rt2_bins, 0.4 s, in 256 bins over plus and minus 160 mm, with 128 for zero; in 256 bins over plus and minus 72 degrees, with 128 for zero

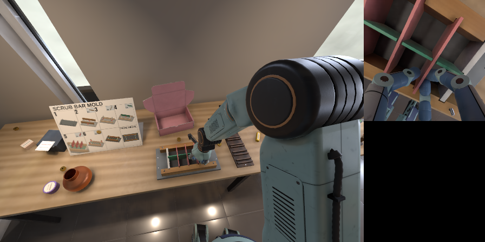R 367 178 65, 7 9 -99, 29 -96 -6, 10, tips 0 -16 147, 9 7 147, -10 7 146. Base. Head 8 50. Camera 49 221 746, 64 9 -77, 14 -99 0

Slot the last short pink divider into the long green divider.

0 128 128 128 128 128 128 217 128 129 128 131 128 129 126 128 129 128 128 128 128 128
